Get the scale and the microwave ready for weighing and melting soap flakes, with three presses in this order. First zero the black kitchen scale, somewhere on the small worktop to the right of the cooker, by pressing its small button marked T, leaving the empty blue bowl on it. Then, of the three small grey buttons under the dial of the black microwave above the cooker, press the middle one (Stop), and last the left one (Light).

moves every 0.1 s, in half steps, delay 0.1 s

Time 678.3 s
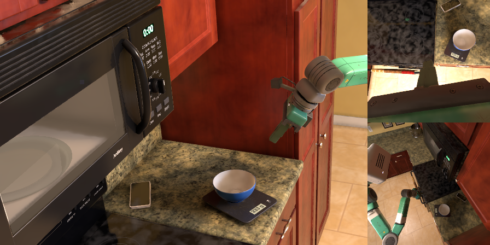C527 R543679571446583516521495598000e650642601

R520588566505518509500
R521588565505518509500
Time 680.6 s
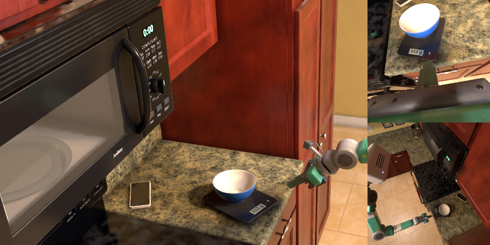C527 R562750619430565531541500591000e673676562

R432540530
R429546529
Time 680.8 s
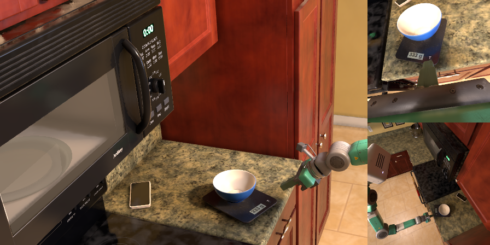C527 R555753621430564531541500591000e667677565

R439548526
R461550517
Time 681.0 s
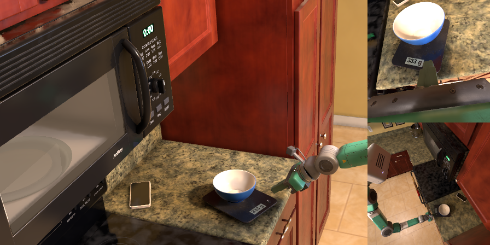C527 R548758624430565531541500591000e658679568

R481548509
R496536504
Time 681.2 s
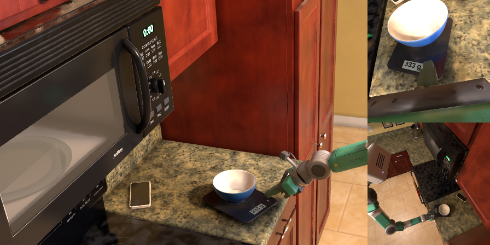C527 R545763626430565531541500591000e650679571

R497522503
R501516501
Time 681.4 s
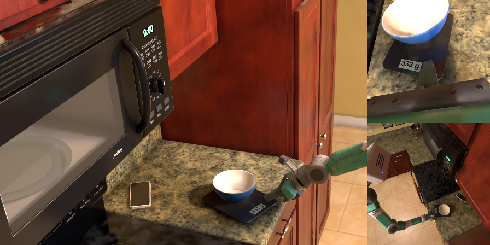C527 R544767626430564531541500591000e647679572

R501512501
R503512497500500500500
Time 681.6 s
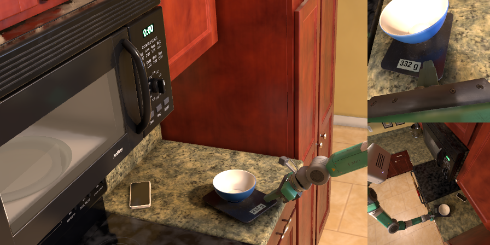C527 R544767627430564532541500591000e645679573

hold
hold
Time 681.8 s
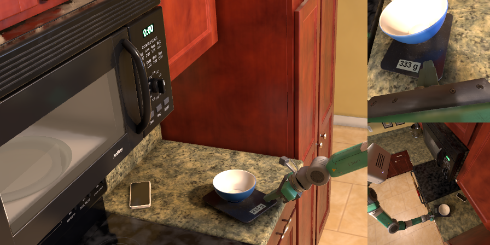C527 R544767627429563532541500591000e645678573

hold
R503488494
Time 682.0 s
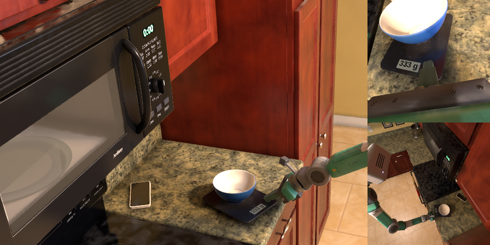C527 R544767627429563532541500591000e645679573

R505462493
R510424496e555500483
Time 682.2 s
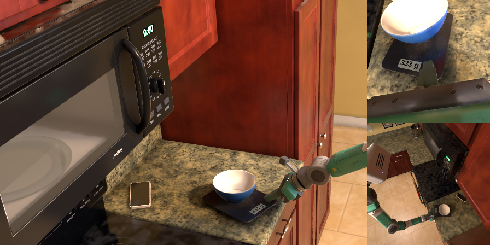C527 R544766626430564532541500591000e646679572

R516400494500500500500e570494482
R516390485
